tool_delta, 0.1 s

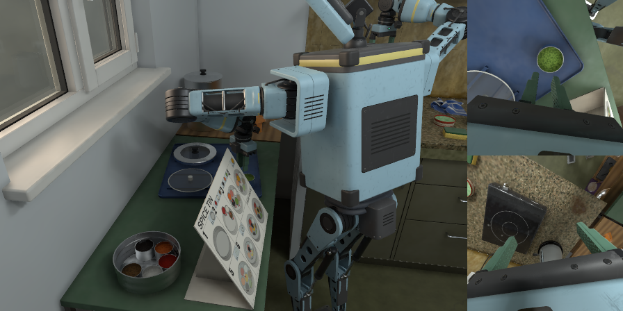R 673 377 1699, 0 100 0, -87 0 -49, 110. L 38 730 1255, 0 100 0, 60 0 -80, 24. Base. Camera 832, 0 48 88, 100 0 0

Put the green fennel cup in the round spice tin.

R500500500 L524507507500501500500 B500500500
